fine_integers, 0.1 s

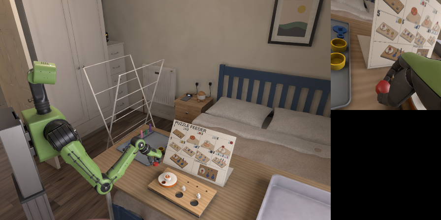R 547 -230 65, 5 11 -99, 90 -43 0, 17, tips 15 25 124, 16 69 125, 6 45 63, -11 43 56. Base. Camera -125 -1170 995, 57 70 -44, 77 -64 -2
54679,-23002,6495,-25977,-16440,-1479,1661,1527,2531,12396,1595,6869,12505,625,4516,6253,-1065,4298,5580,0,0,0

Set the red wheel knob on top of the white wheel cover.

54052,-26869,7718,-27188,-14499,-1564,148,1708,4109,11994,1755,5396,12115,628,4484,6283,-1026,4264,5606,0,0,-4
